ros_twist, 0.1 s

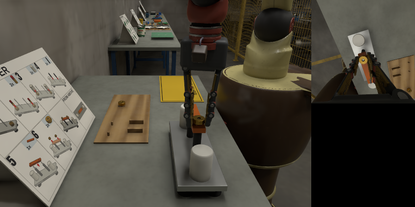R 472 273 160, -2 -1 -100, 83 -55 -1, 28. Camera 731 699 410, -30 -86 -41, -94 33 0

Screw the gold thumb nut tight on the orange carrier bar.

twist: {linear: {x: -0.001, y: 0.001, z: 0.000}, angular: {x: 0.00, y: -0.01, z: -0.22}}
gripper: {position: 0.043}
